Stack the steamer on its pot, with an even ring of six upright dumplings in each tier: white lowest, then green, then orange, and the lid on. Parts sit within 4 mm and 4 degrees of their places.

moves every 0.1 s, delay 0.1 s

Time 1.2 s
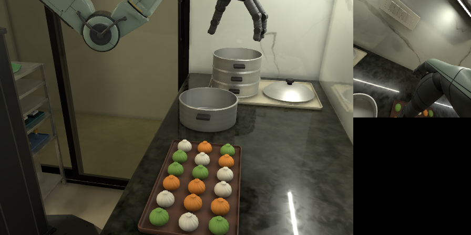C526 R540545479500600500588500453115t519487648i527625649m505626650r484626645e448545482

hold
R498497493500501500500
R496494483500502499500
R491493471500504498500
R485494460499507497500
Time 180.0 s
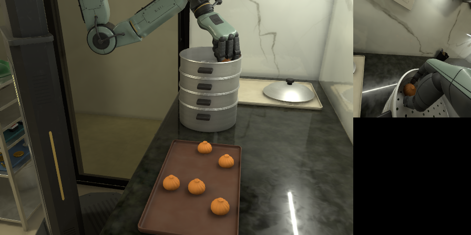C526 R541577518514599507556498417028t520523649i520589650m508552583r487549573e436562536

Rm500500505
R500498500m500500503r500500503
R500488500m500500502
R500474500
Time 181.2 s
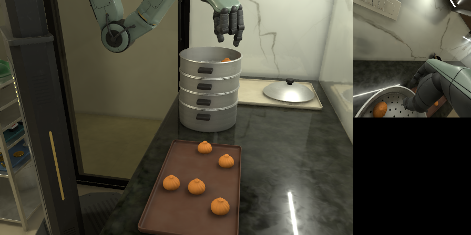C526 R538556494512599505555498417030t520522649i519590650m508552589r487548579e449559528

R493520450498501501500
R493522451498501501500
R493523451498501502500
R493524451
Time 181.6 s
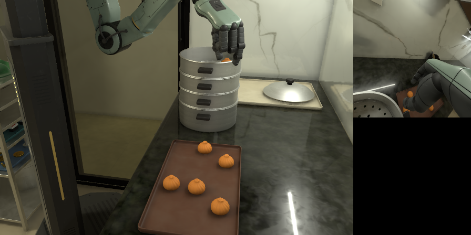C526 R535565472509599504554499416030t520522649i519590650m508552589r487548579e447559523

R494525452498501501500
R494526453497501501500
R494527454497501501500
R494528454498501501500
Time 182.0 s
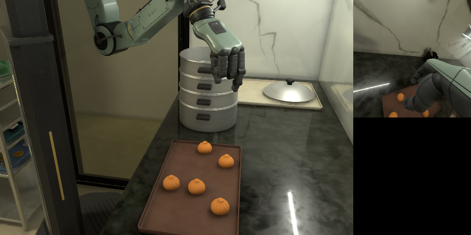C526 R532576450507600503554499416030t520522649i519590650m508552589r487548579e447558517

R494529454498501501500
R494529454498501501500
R494530455498500501500
R494530455497500501500
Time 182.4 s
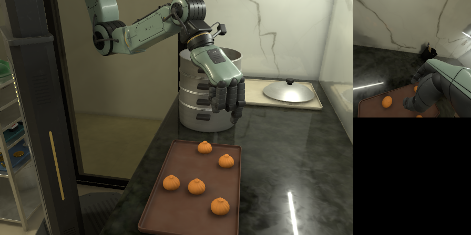C526 R529589430504600501553499415030t520522649i519590650m508552589r487548579e449556509

R494531456497501501500
R495531457498501501500
R495531457
R495531459498501500500
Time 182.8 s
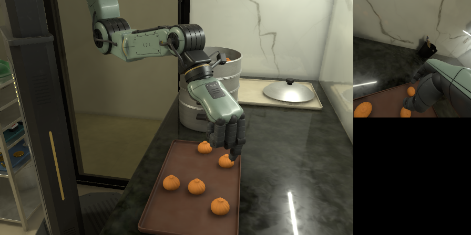C526 R527602410502600500553499415030t520522649i519590650m508552589r487548579e452551498

R496529466
R497525474498500500500
R498515486
hold
